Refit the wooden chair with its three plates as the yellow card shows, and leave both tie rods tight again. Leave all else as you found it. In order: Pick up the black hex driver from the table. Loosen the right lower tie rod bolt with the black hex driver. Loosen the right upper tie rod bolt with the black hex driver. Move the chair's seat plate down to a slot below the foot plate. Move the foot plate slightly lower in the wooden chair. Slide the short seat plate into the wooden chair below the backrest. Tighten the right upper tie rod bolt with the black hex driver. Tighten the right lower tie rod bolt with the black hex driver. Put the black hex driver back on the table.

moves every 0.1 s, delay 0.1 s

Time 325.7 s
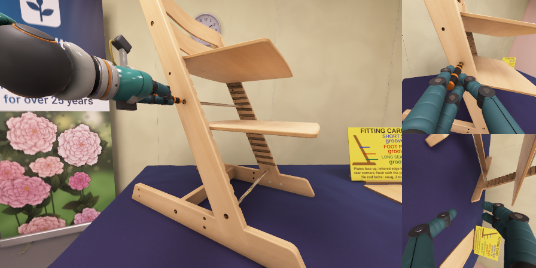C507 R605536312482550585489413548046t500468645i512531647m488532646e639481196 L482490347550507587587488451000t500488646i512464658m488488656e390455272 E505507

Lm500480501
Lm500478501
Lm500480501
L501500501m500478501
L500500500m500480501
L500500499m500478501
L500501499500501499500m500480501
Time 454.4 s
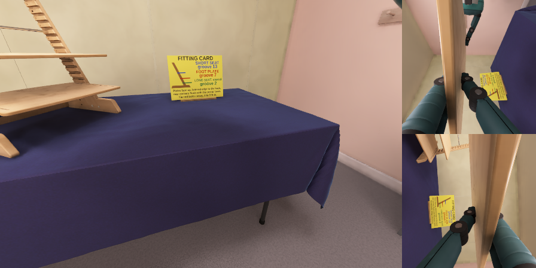C526 R523462373440497580502400497003t500507650i512526658m488527658e597512284 L481461345563499578497600504003t500491649i512471658m488471658e391493255 E488526

R497508503499499500500t500554450e501486487 L498507507498499499500t500450454e510494489
R497513503t500554451e501497493 L498512507t500450455
R497511501499499500500t500554450 Lt500450454
R498500499t500554451 Lt500450455
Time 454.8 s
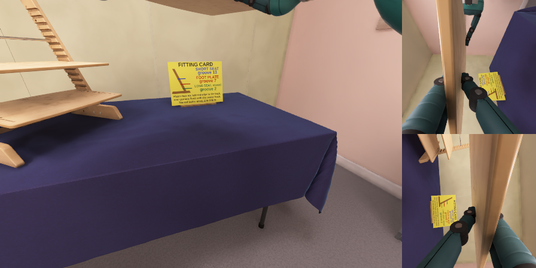C526 R522472375440500580501400500003t500507650i512526658m488527658e597512279 L480471347563501578497600501003t500491649i512471658m488471658e394494250 E488526

Rt500554450 Lt500450454
Rt500554451 L499497501501499499500t500450455
Rt500554450 Lt500450454
Rt500554451 Lt500450455
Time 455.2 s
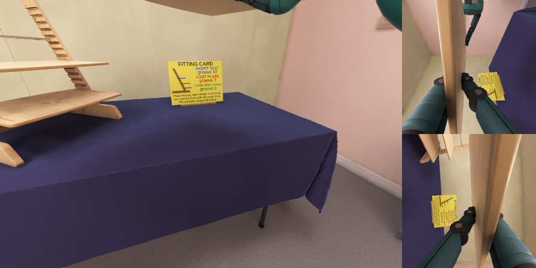C526 R522471375440500580501400500003t500507650i512526658m488527658e598512280 L480470346563501578497600500003t500491649i512471658m488471658e394495250 E488526

Rt500554450 Lt500450454 B501500500
Rt500554451 Lt500450455 B502501501
Rt500554450 Lt500450454
Rt500554451 L498498502t500450455 B502502502
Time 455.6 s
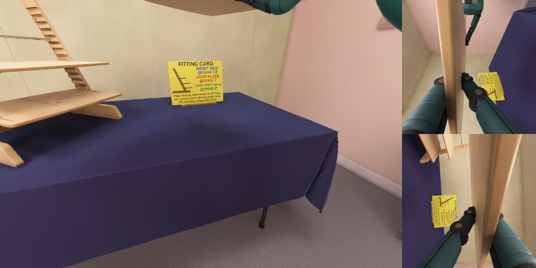C526 R522471375440500580501400501003t500507650i512526658m488527658e598512280 L480470346563501578497600500003t500491649i512471658m488471658e394495250 E488526

Rt500554450 Lt500450454 B504503502
Rt500554451 Lt500450455 B505504502
Rt500554450 Lt500450454 B505504503
Rt500554451 Lt500450455 B505504504
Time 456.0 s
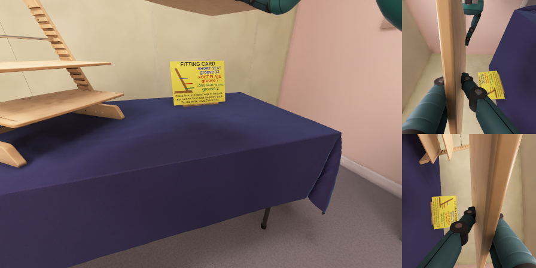C526 R522471375440500580501400501003t500507650i512526658m488527658e598512279 L480470346563501578497600500003t500491649i512471658m488471658e395495250 E488526

Rt500554450 Lt500450454 B505505504
Rt500554451 Lt500450455 B506506503
Rt500554450 Lt500450454 B507506504
Rt500554451 Lt500450455 B508506504
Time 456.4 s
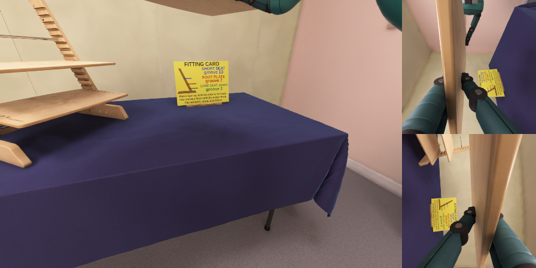C526 R522471375440500580501400500003t500507650i512527658m488527658e598512279 L480470346563501578497600500003t500491649i512471658m488471658e395495250 E488526

Rt500554450 Lt500450454 B508506505
Rt500554451 Lt500450455 B508506505
Rt500554450 Lt500450454 B508507505
Rt500554451 Lt500450455 B508507504
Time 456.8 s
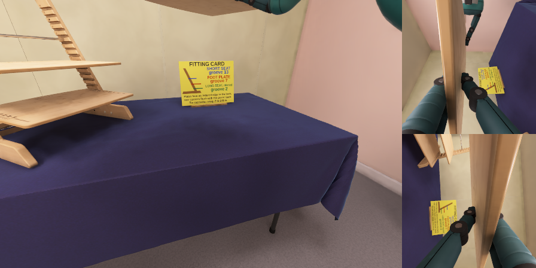C526 R522471375440500580501400501003t500507650i512527658m488527658e598512279 L480470346563501578497600500003t500491649i512471658m488471658e395495250 E488526

Rt500554450 Lt500450454 B508507505
Rt500554451 Lt500450455 B508507505
Rt500554450 Lt500450454 B508506505
Rt500554451 Lt500450455 B508506504
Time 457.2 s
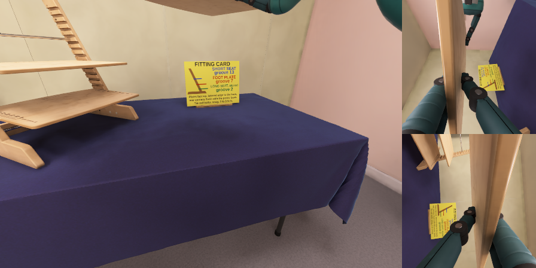C526 R522471375440500580501400501003t500507650i512526658m488527658e598512279 L480470346563501578497600500003t500491649i512471658m488471658e395495250 E488526

Rt500554450 Lt500450454 B507506504
Rt500554451 Lt500450455 B507506504
Rt500554450 Lt500450454 B507506504
Rt500554451 Lt500450455 B506506504
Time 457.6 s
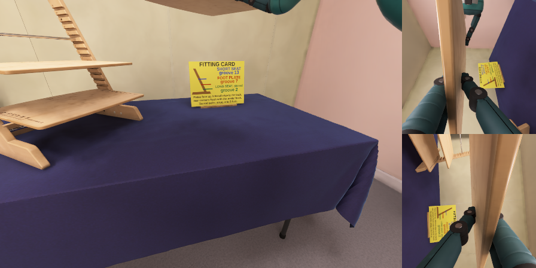C526 R522471375440500580501400500003t500507650i512527658m488527658e598512279 L480470346563501578497600500003t500491649i512471658m488471658e395495250 E488526

Rt500554450 Lt500450454 B506505504
Rt500554451 Lt500450455 B505504503
Rt500554450 Lt500450454 B505504503
Rt500554451 Lt500450455 B504503503
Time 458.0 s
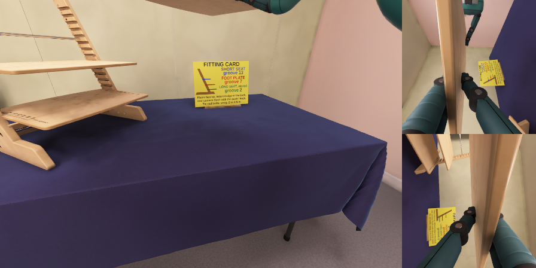C526 R522471375440500580501400500003t500507650i512526658m488527658e598512279 L480470346563501578497600500003t500491649i512471658m488471658e395495250 E488526

Rt500554450 Lt500450454 B503503502
Rt500554451 Lt500450455 B503502501
Rt500554450 Lt500450454 B502502501
Rt500554451 Lt500450455
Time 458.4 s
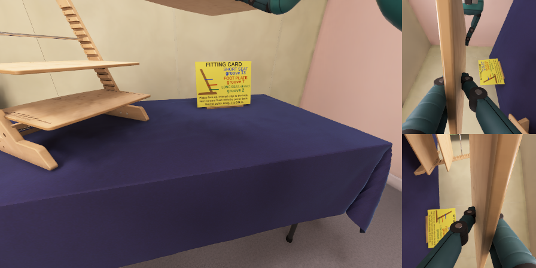C526 R522471375440500580501400500003t500507650i512527658m488527658e598512280 L480470346563501578497600500003t500491649i512471658m488471658e394495250 E488526

Rt500554450 Lt500450454
Rt500554451 Lt500450455 B501500500
Rt500554450 Lt500450454 B502501501
Rt500554451 Lt500450455
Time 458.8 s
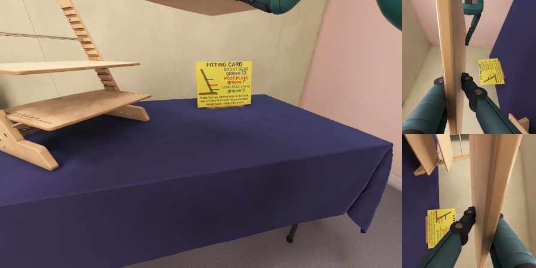C526 R522471375440500580501400500003t500507650i512527658m488527658e598512280 L480470346563501578497600500003t500491649i512471658m488471658e394495250 E488526

Rt500554450 Lt500450454 B503502502
Rt500554451 Lt500450455 B504503502
Rt500554450 Lt500450454 B504504503
Rt500554451 Lt500450455 B505504503
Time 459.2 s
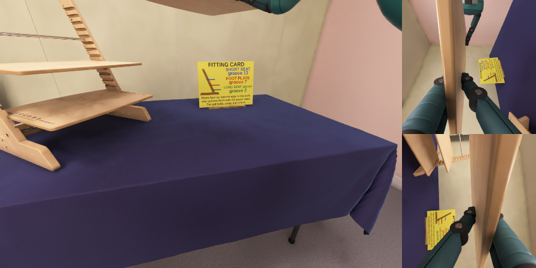C526 R522471375440500580501400500003t500507650i512527658m488527658e598512280 L480470346563501578497600500003t500491649i512471658m488471658e394495250 E488526

Rt500554450 Lt500450454 B506505503
Rt500554451 Lt500450455 B506505503
Rt500554450 Lt500450454 B506505504
Rt500554451 Lt500450455 B507506504
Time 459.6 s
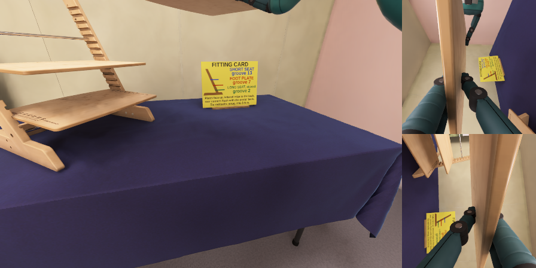C526 R522471375440500580501400500003t500507650i512526658m488527658e598512279 L480470346563501578497600500003t500491649i512471658m488471658e395495250 E488526

Rt500554450 Lt500450454 B507506504
Rt500554451 Lt500450455 B507506505
Rt500554450 Lt500450454 B508507505
Rt500554451 Lt500450455 B508507505
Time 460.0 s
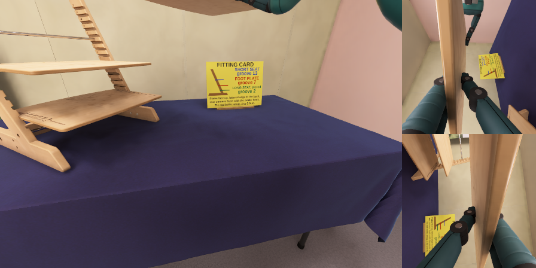C526 R522471375440500580501400500003t500507650i512526658m488527658e598512279 L480470346563501578497600500003t500491649i512471658m488471658e395495250 E488526

Rt500554450 Lt500450454 B508507505
Rt500554451 Lt500450455 B508507505
Rt500554450 Lt500450454 B509507505
Rt500554451 Lt500450455 B508506505
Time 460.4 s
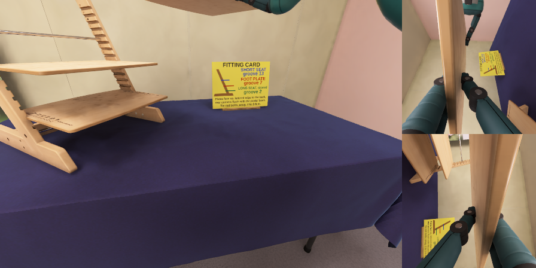C526 R522471375440500580501400500003t500507650i512526658m488527658e598512279 L480470346563501578497600500003t500491649i512471658m488471658e395495250 E488526

Rt500554450 Lt500450454 B508506504
Rt500554451 Lt500450455 B507506504
Rt500554450 Lt500450454 B507506504
Rt500554451 Lt500450455 B507506504
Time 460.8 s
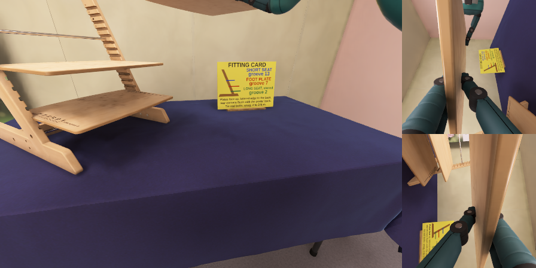C526 R522471375440500580501400500003t500507650i512526658m488527658e598512279 L480470346563501578497600500003t500491649i512471658m488471658e395495250 E488526

Rt500554450 Lt500450454 B506506504
Rt500554451 Lt500450455 B506505504
Rt500554450 Lt500450454 B505504503
Rt500554451 Lt500450455 B505503502
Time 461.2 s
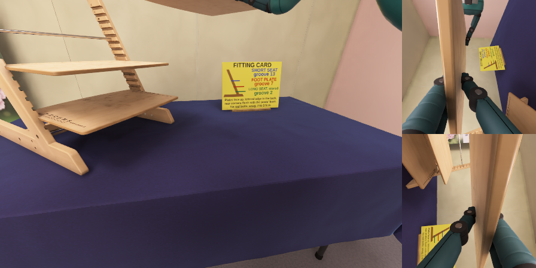C526 R522471375440500580501400500003t500507650i512527658m488527658e598512279 L480470346563501578497600500003t500491649i512471658m488471658e395495250 E488526

Rt500554450 Lt500450454 B504503502
Rt500554451 Lt500450455 B503503502
Rt500554450 Lt500450454 B502502502
Rt500554451 Lt500450455
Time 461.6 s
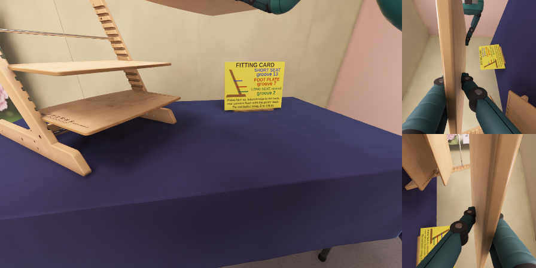C526 R522471375440500580501400501003t500507650i512526658m488527658e598512279 L480470346563501578497600500003t500491649i512471658m488471658e394495250 E488526

Rt500554450 Lt500450454 B501501500
Rt500554451 Lt500450455
Rt500554450 Lt500450454 B501501501
Rt500554451 Lt500450455
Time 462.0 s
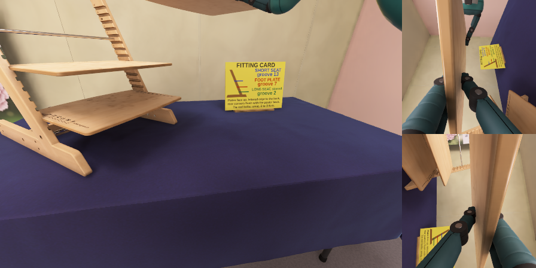C526 R522471375440500580501400500003t500507650i512526658m488527658e598512280 L480470346563501578497600500003t500491649i512471658m488471658e394495250 E488526

Rt500554450 Lt500450454 B502502501
Rt500554451 Lt500450455 B503503502
Rt500554450 Lt500450454 B504503503
Rt500554451 Lt500450455 B505503503
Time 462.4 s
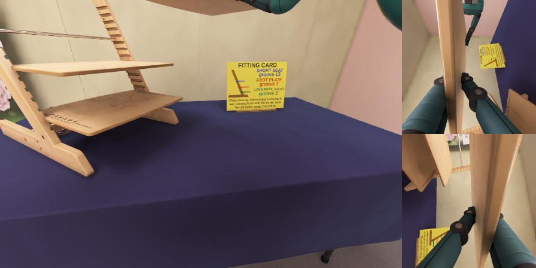C526 R522471375440500580501400500003t500507650i512526658m488527658e598512279 L480470346563501578497600500003t500491649i512471658m488471658e394495250 E488526

Rt500554450 Lt500450454 B505504503
Rt500554451 Lt500450455 B506505503
Rt500554450 Lt500450454 B506505503
Rt500554451 Lt500450455 B507506504
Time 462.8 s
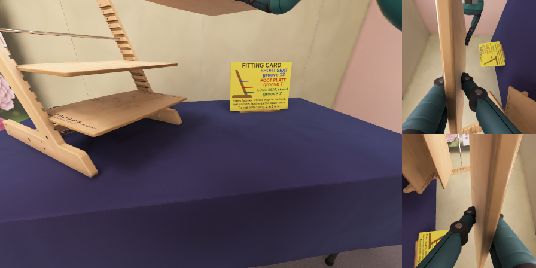C526 R522471375440500580501400500003t500507650i512527658m488527658e598512279 L480470346563501578497600500003t500491649i512471658m488471658e395495250 E488526

Rt500554450 Lt500450454 B507506504
Rt500554451 Lt500450455 B507506504
Rt500554450 Lt500450454 B508506505
Rt500554451 Lt500450455 B508507505
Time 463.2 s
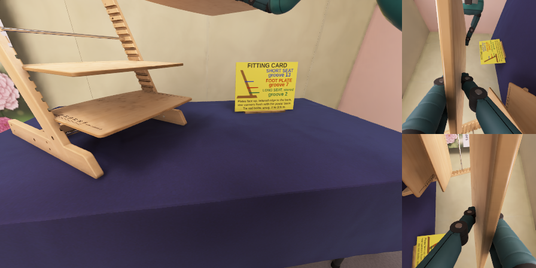C526 R522471375440500580501400500003t500507650i512526658m488527658e598512279 L480470346563501578497600500003t500491649i512471658m488471658e395495250 E488526

Rt500554450 Lt500450454 B508507505
Rt500554451 Lt500450455 B508507505
Rt500554450 Lt500450454 B508507505
Rt500554451 Lt500450455 B508506505
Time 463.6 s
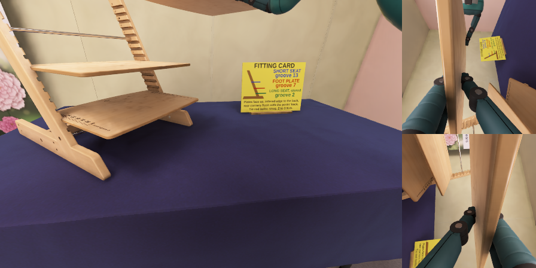C526 R522471375440500580501400500003t500507650i512527658m488527658e598512279 L480470346563501578497600500003t500491649i512471658m488471658e395495250 E488526

Rt500554450 Lt500450454 B508506505
Rt500554451 Lt500450455 B508506504
Rt500554450 Lt500450454 B507507504
Rt500554451 Lt500450455 B507506504
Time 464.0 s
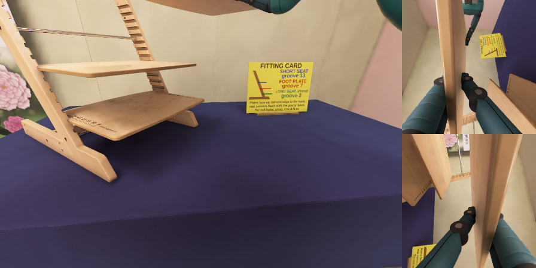C526 R522471375440500580501400500003t500507650i512527658m488527658e598512279 L480470346563501578497600500003t500491649i512471658m488471658e395495250 E488526

Rt500554450 Lt500450454 B507506504
Rt500554451 Lt500450455 B506505504
Rt500554450 Lt500450454 B505504503
Rt500554451 Lt500450455 B505504503
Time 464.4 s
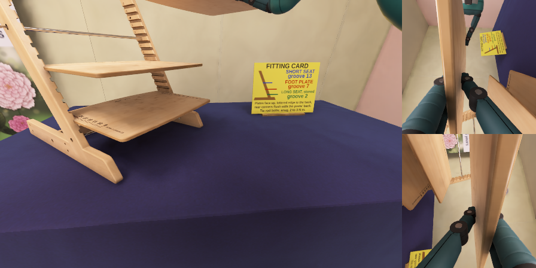C526 R522471375440500580501400501003t500507650i512526658m488527658e598512279 L480470346563501578497600500003t500491649i512471658m488471658e395495250 E488526

Rt500554450 Lt500450454 B505504503
Rt500554451 Lt500450455 B504503502
Rt500554450 Lt500450454 B503502502
Rt500554451 Lt500450455 B502502501
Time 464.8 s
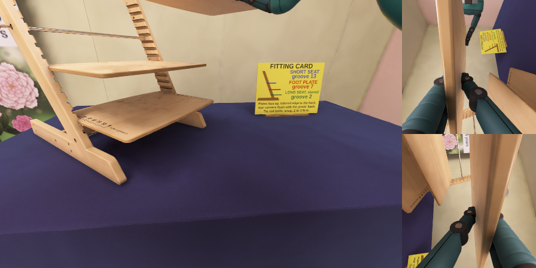C526 R522471375440500580501400501003t500507650i512526658m488527658e598512279 L480470346563501578497600500003t500491649i512471658m488471658e395495250 E488526

Rt500554450 Lt500450454
Rt500554451 Lt500450455
Rt500554450 Lt500450454 B501500501
Rt500554451 Lt500450455 B501501501
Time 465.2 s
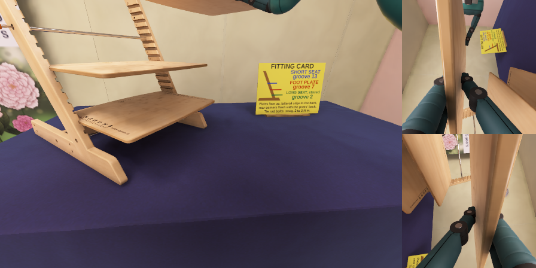C526 R522471375440500580501400500003t500507650i512526658m488527658e598512280 L480470346563501578497600500003t500491649i512471658m488471658e394495250 E488526

Rt500554450 Lt500450454 B502502501
Rt500554451 Lt500450455 B503502501
Rt500554450 Lt500450454 B503503502
Rt500554451 Lt500450455 B504503503
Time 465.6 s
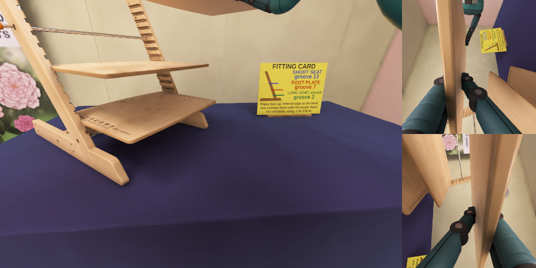C526 R522471375440500580501400500003t500507650i512527658m488527658e598512280 L480470346563501578497600500003t500491649i512471658m488471658e395495250 E488526

Rt500554450 Lt500450454 B504504503
Rt500554451 Lt500450455 B505504503
Rt500554450 Lt500450454 B506505503
Rt500554451 Lt500450455 B506505504
